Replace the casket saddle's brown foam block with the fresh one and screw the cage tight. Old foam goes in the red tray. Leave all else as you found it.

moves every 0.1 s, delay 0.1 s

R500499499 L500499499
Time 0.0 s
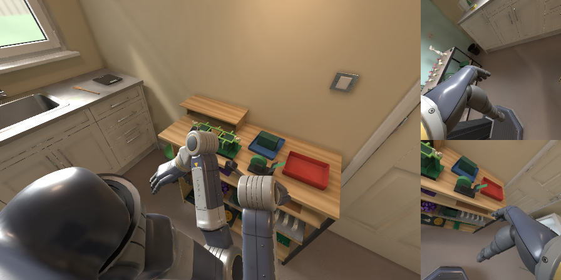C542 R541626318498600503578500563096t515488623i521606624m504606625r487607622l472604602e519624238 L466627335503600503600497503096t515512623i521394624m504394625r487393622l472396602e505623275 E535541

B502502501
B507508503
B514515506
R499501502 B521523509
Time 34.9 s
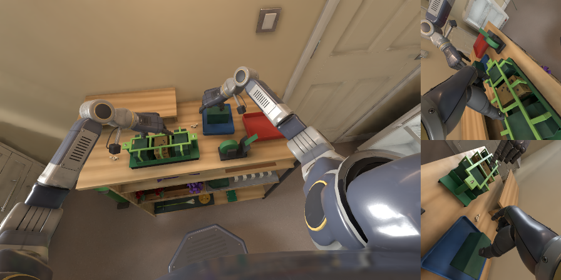C556 R499640384495594533401500484055t515499624i515594625m506544574r490540566l479539559e570602312 L446636347494595530401499484065t515509624i515401626m507457574r490460566l479461559e398605260 E484556

hold
hold
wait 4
L500505499
L500511499
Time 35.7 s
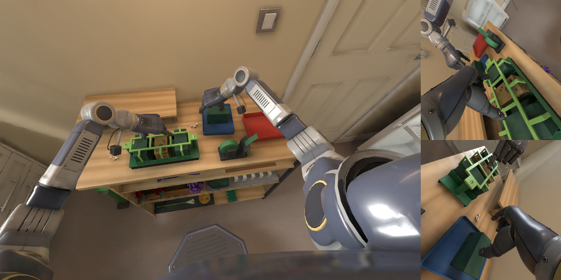C556 R499640384495594533401500484055t515499624i515594625m506544574r490540566l479539559e570602313 L446637347494595531401499484065t515509624i515401626m507457574r490460566l479461559e398606260 E484556

L499514499500500499500
L499513499
L500511498
L500510499501500500500
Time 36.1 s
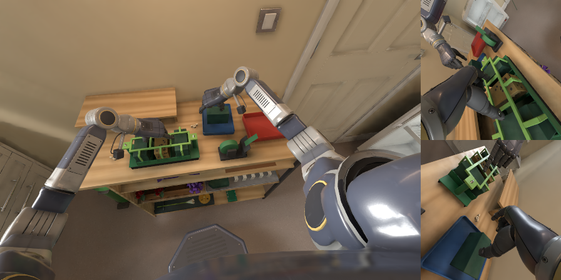C556 R499640384495594533401500484055t515499624i515594625m506544574r490540566l479539559e570602313 L446643347495595530401500484065t515509624i515401626m507457574r490460566l479461559e399608259 E484556

hold
L500501499
L500500498i500495498
Li501494498
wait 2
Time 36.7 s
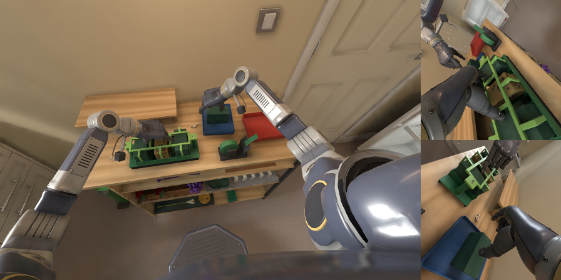C556 R499640384495594533401500484055t515499624i515594625m506544574r490540566l479539559e570602313 L446645347495595531401500484066t515509624i515399625m507457574r490460566l479461559e400609258 E484556

Li500496499
L500500499
hold
hold
Lt501500500
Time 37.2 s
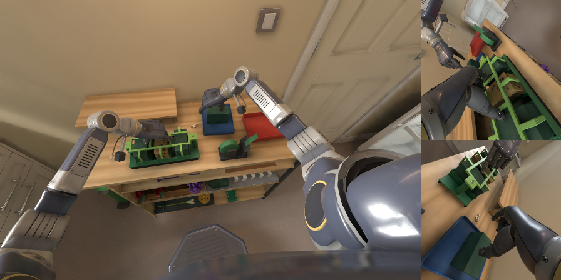C556 R499640384495594533401500484055t515499624i515594625m506544574r490540566l479539559e570602313 L446645347495595531401500484068t515509624i515396624m507457574r490460566l479461559e400609258 E484556

Li500501500
Lt501493501i500504501
L500500499t500493501i499506501
L500501499t500493501i500508501
Lt500494500i500507500
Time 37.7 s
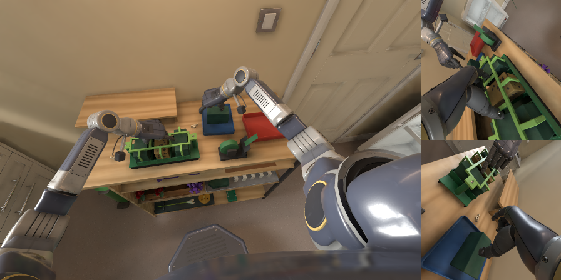C556 R499640384495594533401500484055t515499624i515594625m506544574r490540566l479539559e570602313 L446645347495595531401500484063t515506624i515399625m507457574r490460566l479461559e400609258 E484556

Lt501496501i501505501
Lt501489502i501511503m500500498r500500498l500500498
Lt502481502i501517503m500500497r500500497
Lt502480502i501519502m500500497r500500497l501500497
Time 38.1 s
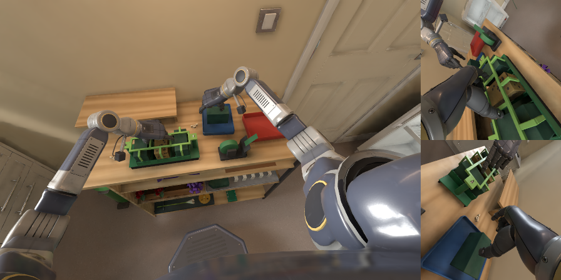C556 R499640385495594533401500484055t515499624i515594625m506544574r490540566l479539559e570602313 L446645347495595531401500484061t514505624i515402625m507457574r490460565l479461559e400609258 E484556

Lt502480502m500500497r500500497
L500500499m500500497r500500497l501499498
L500498499m500500497r500500497l500500498
L500495499m500500497r500500497l500500498e496495503
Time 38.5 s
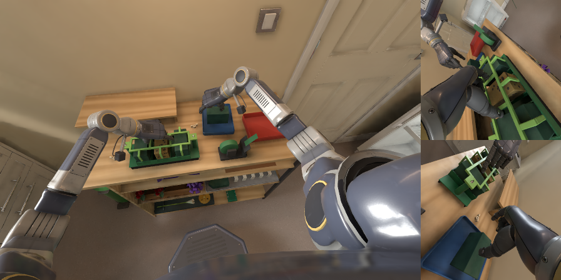C556 R499640385495594533401500484055t515499624i515594625m506544574r490540566l479539559e570602313 L446645347495595531401500484059t514504624i515403625m507457569r490460561l479460555e400609258 E484556

L501491499500500500500
L500485499t500480502m500500497r500499497l500499498
L500476499
L499470499m500500497l500499498
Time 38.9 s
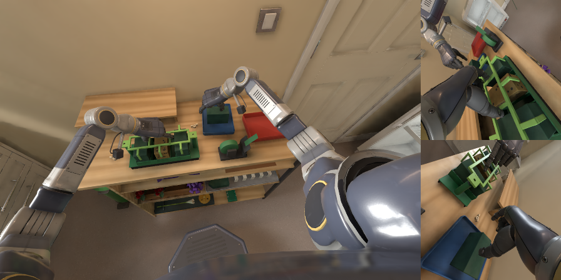C556 R499640384495594533401500484055t515499624i515594625m506544574r490540566l479539559e570602312 L446640347495595531401500484059t515504625i515403625m507457566r490460558l479459553e398607259 E484556

L498469500
L493470503500497500500m500499498r500499499l500499499
L484474507500493500500
R495499495 L474478511500489500500
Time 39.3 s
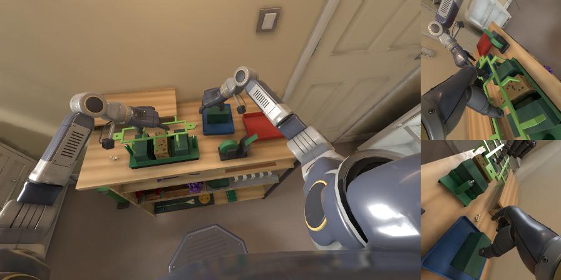C556 R499640384495594533401500484055t515499624i515594625m506544574r490540566l479539559e570602312 L443627348494595531402500481059t515504625i515403625m507456563r490459557l478458551e396603262 E484556

R485499488 L464481516500485500500m500499500r499498499e490485503
R475498480 L458483519500483500500
R467497475e493503500 L457484519500482500500
R463497473 L457484519500482500500
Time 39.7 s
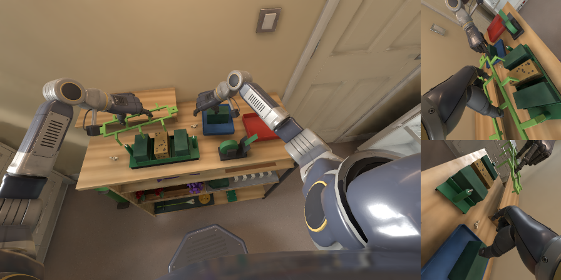C556 R491640378495594533401500484055t515499624i515594625m506544574r490540566l479539559e569604312 L427619355487595528409500459060t515504625i515403625m507455563r490457556l478458551e392597263 E484556

R462497472 L457483519501483500500
R462497472 L458484519501483501500
R463497472 L459484519500483501500
R463498473 L464485517500484500500
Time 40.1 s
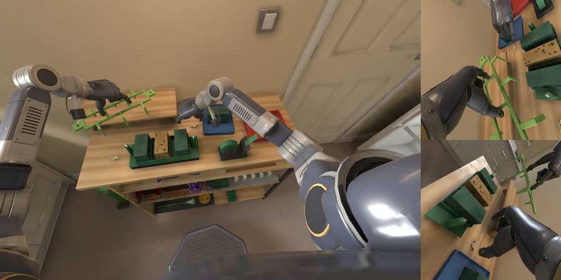C556 R474639367495594533401500484055t515499624i515594625m506544574r490540566l479539559e564605312 L408613364480595524423500436060t515504625i515403625m507455563r490457556l478458551e389591265 E484556

R463498473e482498506 L471487514501487500500e497483508
R463497472e481497507 L481492509501492501500
R463496472 L492496503
R466497474 L500498499500499501500
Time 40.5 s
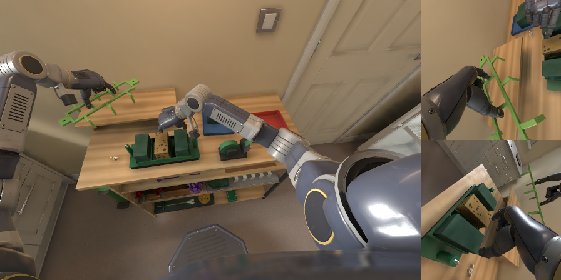C556 R458638355495594533401501484055t515499624i515594625m506544574r490540566l479539559e556605314 L396609370477595520435500424060t515504625i515403625m507455563r490457556l478458551e388584268 E484556

R472499478
R481503485
R491509492
R498510497
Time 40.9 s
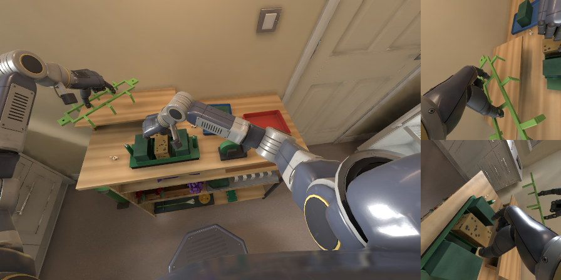C556 R447639347495594533401501484055t515499624i515594625m506544574r490540566l479539559e547605315 L396608370476595520435500424060t515504625i515403625m507455563r490457556l478458551e388584269 E484556

hold
hold
L501499499
hold
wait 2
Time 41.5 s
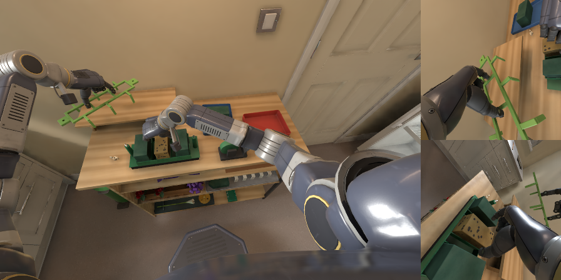C556 R446641347495594533401500484055t515499624i515594625m506544574r490540566l479539559e547606314 L396608370476595520435500424060t515504625i515403625m507455563r490457556l478458551e388584269 E484556

hold
hold
hold
R502500499 L502498499
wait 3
R501505499t500507500i500495500
R501511499 Lt499481501
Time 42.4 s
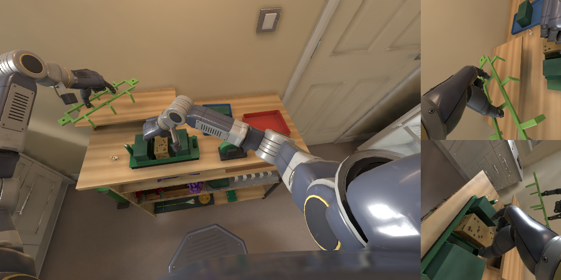C556 R446641347495594533401500484055t515499624i515594625m506544574r490540566l479539559e547606314 L396608370476595520435500424060t515504625i515403625m507455563r490457556l478458551e388584269 E484556

R501515499t500506500i500495500
R502516499t500506500i500495500
R502514499t500506500i500495500 L502499499
R502510500t500505500i500495500
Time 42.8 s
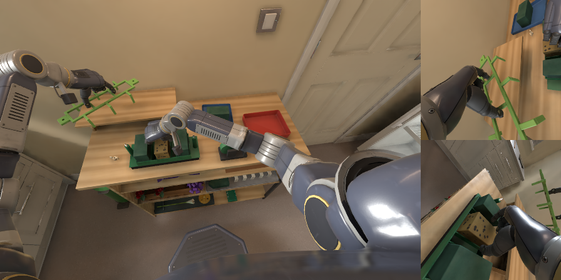C556 R446647346495594533401500484044t515507624i515588625m506544574r490540566l479539559e547608312 L396608370476595520435500424060t514504624i515403625m507455563r490457556l478458551e388584269 E484556

R501505500t500505500i500495500
Ri500495500
Rt500503500i500495500
Rt500499500i500495500
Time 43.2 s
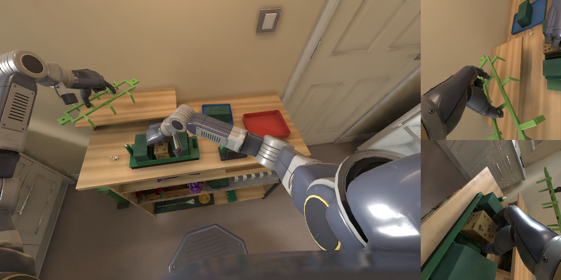C556 R447650347495594533401500484034t515513624i515580625m506544574r490540566l479539559e547609311 L396608370476595520435500424060t514504624i515403625m507455563r490457556l478458551e388584269 E484556

Rt500503500i500497500
Rt501509499i501492499m500500498r500500498l500500498 Lt501481502
Rt501515498i501488498m500500497r500500497
Ri501487498m500500497r500500497l501500497
Rt501516498i501485498m500500497r500500497
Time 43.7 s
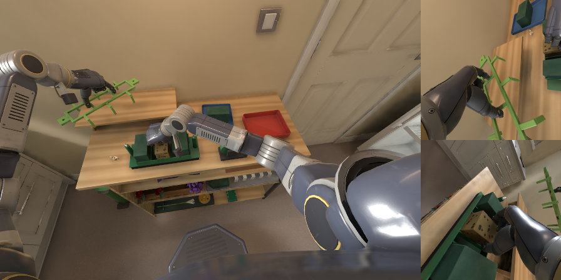C556 R447650347495594533401500484031t515514624i515578625m506544572r490540564l479539557e547609311 L396608370476595520435500424060t514504625i515403625m507455563r490457556l478458551e388584269 E484556

Rm500500497r500500497l501501498
R501498499m500500497r500500497l500500498
R501495499m500500497r500500497l500500498
R501490499e501495504
R501485499m500500497r500501497l500501498e501493506
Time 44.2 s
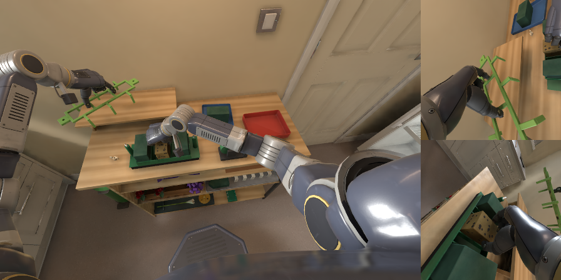C556 R447649347495594533401500484029t515516624i515577625m506544567r490540560l479540554e547609312 L396608370476595520435500424060t514504625i515403625m507455563r490457556l478458551e388584269 E484556

R501481499e500493506
R501476499t500514498m500500497l500501498e499492507
R501471499e499490509 Lt502480502i500518502
R501467498m500501498r500501499l500501499e498488511
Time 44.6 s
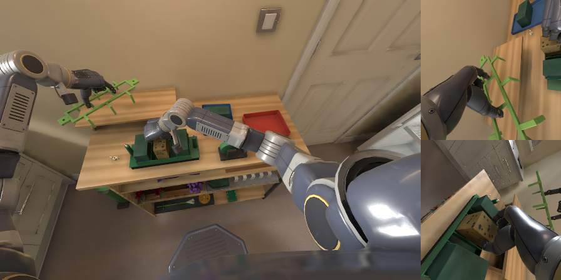C556 R447641347495594533401500484029t515517624i515577625m506544564r490541557l478541552e547605315 L396608370476595520435500424060t514504625i515403625m507455563r490457556l478458551e388584269 E484556

R501466498e498486511
R502466499e498485511
R505467500r499501499
R510472502500501500500 L501499499
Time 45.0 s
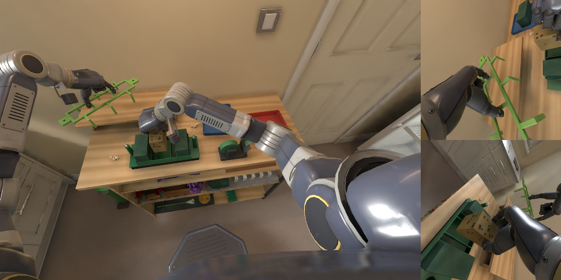C556 R447626346495594533401500484029t515517624i515577625m506545562r490542556l478542551e547599320 L396608370476595520435500424060t516503625i515402625m507455563r490457556l478458551e388584269 E484556

R518479505500502500500 Lt500481501i501519502
R533487509500503500500
R547493513500504501500
R557498516500505500500e539509487
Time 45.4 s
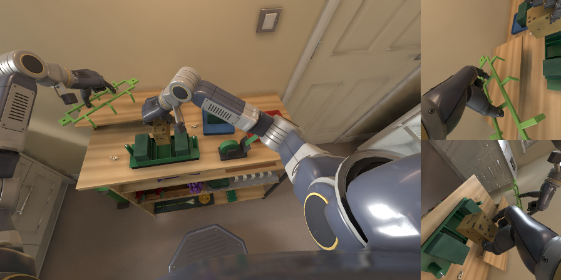C556 R458618350496594533401500487029t515517624i515577625m506545562r490542556l478542551e556600318 L396608370476595520435500424060t516503625i515402625m507455563r490457556l478458551e388584269 E484556

R562500517500506500500e541508484
R563501518500506500500
R563501518500506499500
R563500519500506499500
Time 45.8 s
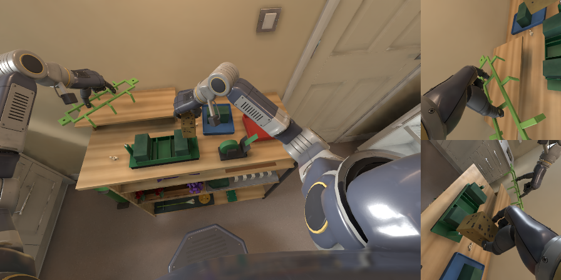C556 R484618358498594534400499496029t515517624i515577625m506545562r490542556l478542551e573604309 L396608370476595520435500424060t516503625i515402625m507455563r490457556l478458551e388584269 E484556

R563501518500506499500e528503479 Lt499481501
R563501518499506500500e526501480
R563501519500505500500e522499482
R563500519500505499500e519498485
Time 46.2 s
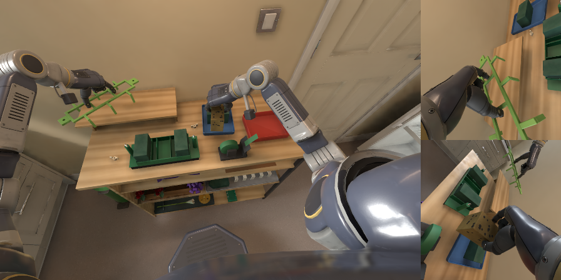C556 R509619366501594534400499504029t515517624i515577625m506545562r490542556l478542551e582606302 L396608370476595520435500424060t515503625i515402625m507455563r490457556l478458551e388584269 E484556

R563500518500506499500e517496488
R562501518500506500500e516495490
R563501518500506500500e515492493
R562500518500506499500e513490496
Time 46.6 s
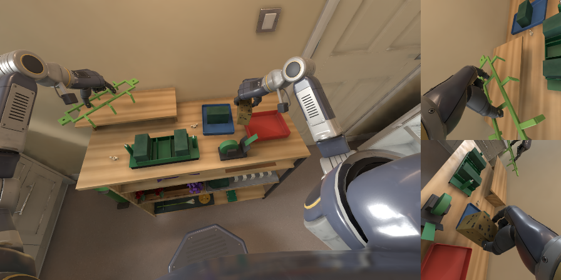C556 R540620376504594533401499514029t515517624i515577625m506545562r490542556l478542551e592604294 L396608370476595520435500424060t515503624i515402625m507455563r490457556l478458551e388584269 E484556

R560500517500506499500e512488499
R551502514500505500500
R540505511500504500500
R527508508500503499500
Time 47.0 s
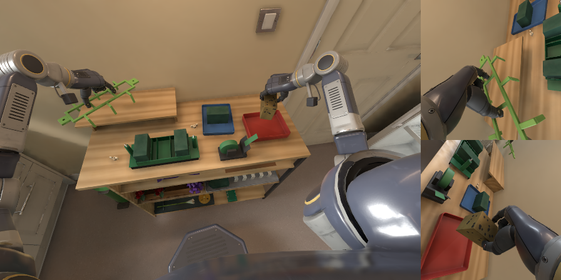C556 R563621382506594533402499521029t515517624i515577625m506545562r490542556l478542551e595601293 L396608370476595520435500424060t515503624i515402625m507455563r490457556l478458551e387584269 E484556

R515510504500502499500
R508512501
R505515500
R502518500
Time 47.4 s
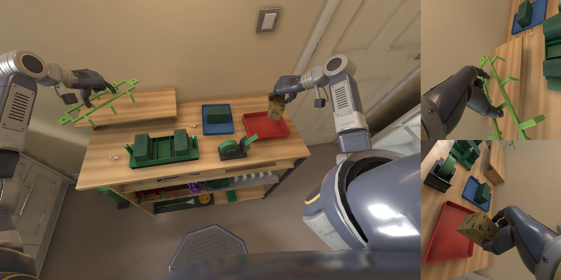C556 R571626385508594532403500524029t515517624i515577625m506545562r490542556l478542551e595601293 L396608370476595520435500424060t515503624i515402625m507455563r490457556l478458551e388584269 E484556

R500519499
R500520498
R500520499
R499519499e497504497
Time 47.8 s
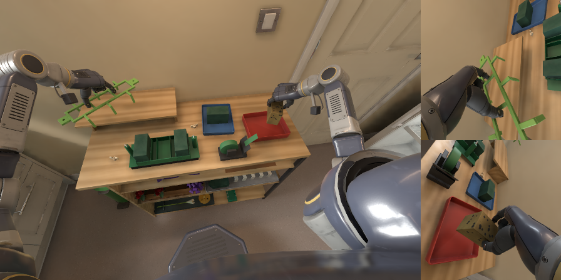C556 R572636385508594532403500524029t515517624i515577625m506545562r490542556l478542551e593605292 L396608370476595520435500424060t515503624i515402625m507455563r490457556l478458551e388584269 E484556

R499515498
R500508498
hold
hold
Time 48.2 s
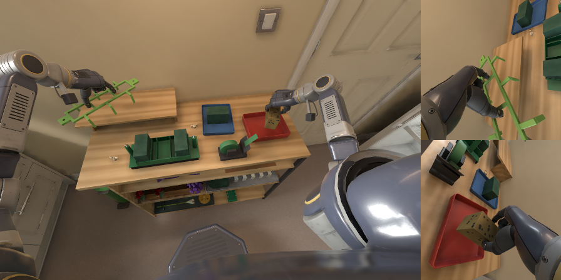C556 R572642385508594532403500524029t515517624i515577625m506545562r490542556l478542551e592606291 L396608370476595520435500424060t515503624i515402625m507455563r490457556l478458551e388584269 E484556

hold
hold
hold
hold
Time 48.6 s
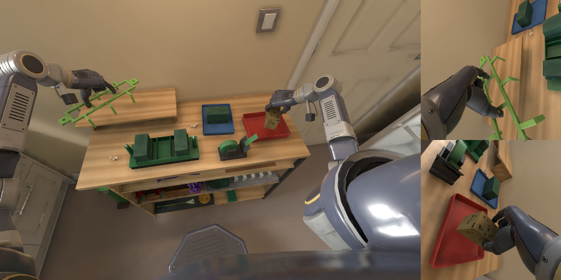C556 R572642385508594532403500524029t515517624i515577625m506545562r490542556l478542551e592606291 L396608370476595520435500424060t515503624i515402625m507455563r490457556l478458551e388584269 E484556

hold
hold
R499498499
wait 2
R499499498
hold
R500500498
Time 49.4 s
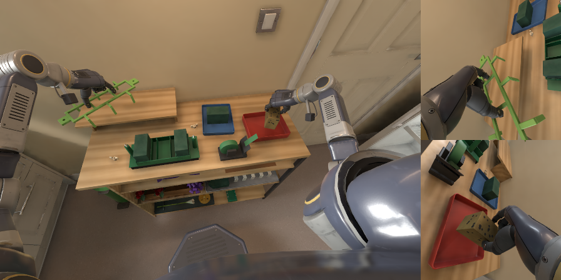C556 R572642385508594532403500524029t515517624i515577625m506545562r490542556l478542551e592606291 L396608370476595520435500424060t515503624i515402625m507455563r490457556l478458551e388584269 E484556

R500508499
R500517499
R499522498501500500500
R499523498
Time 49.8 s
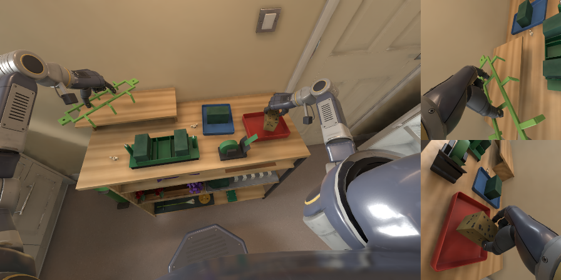C556 R572647385508594532403500524029t515517624i515577625m506545562r490542556l478542551e591607290 L396608370476595520435500424060t515503624i515402625m507455563r490457556l478458551e388584269 E484556

R500519498
R500513498
R500506499
R500501499
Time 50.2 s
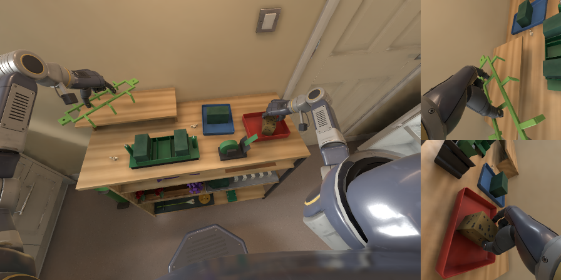C556 R572655385508594533403500524029t515517624i515577625m506545562r490542556l478542551e589610289 L396608370476595520435500424060t515503624i515402625m507455563r490457556l478458551e388584269 E484556

hold
Lt501481502
Rt500510499i501490499r500501500
Rt500504500i500497500r500501500
R499497499t500499500i500501500r500499500
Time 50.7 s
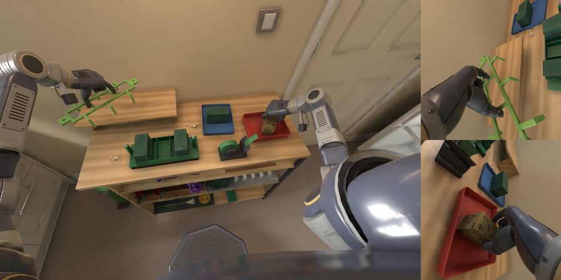C556 R572656385508594533403500524030t515516624i515577625m506545562r490543556l478542551e588610289 L396608370476595520435500424060t515503625i515402625m507455563r490457556l478458551e388584269 E484556

R499496499t500498500i500502500r500499500
R500494498t500497500i500503500
R500485498t500496500i500503500
R499476499t500489500i500512500m500499505r500500503l501498502e508492503
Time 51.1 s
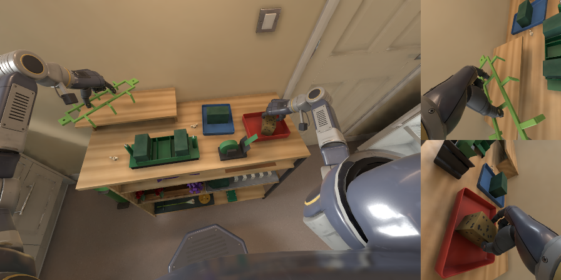C556 R572654385508594533403500524034t515513624i515581625m506545562r490542556l478542551e589610289 L396608370476595520435500424060t515503625i515402625m507455563r490457556l478458551e388584269 E484556

R496474500500502500500t500486500i500514500m500499506r500499504l501497503
R490478501500506500500m500500506r500499507l500499504
R478486504500513500500m500500506l500499503
R466494506500519500500m500500506r500500504
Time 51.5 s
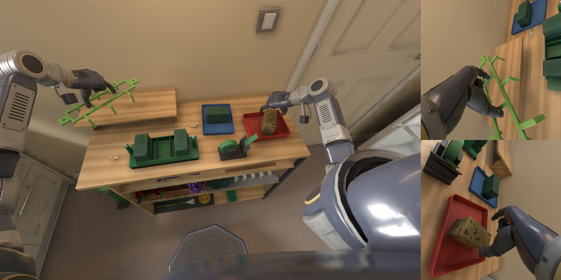C556 R567643386511594532406500534055t515499624i515595625m506544570r490541563l478540555e590609289 L396608370476595520435500424060t515503625i515402625m507455563r490457556l478458551e387584269 E484556

R458498508500523500500r500500502l500500502
R455498509500525500500r500500502l501500502
R455498510501526500500
R455498510501526500500l501500502
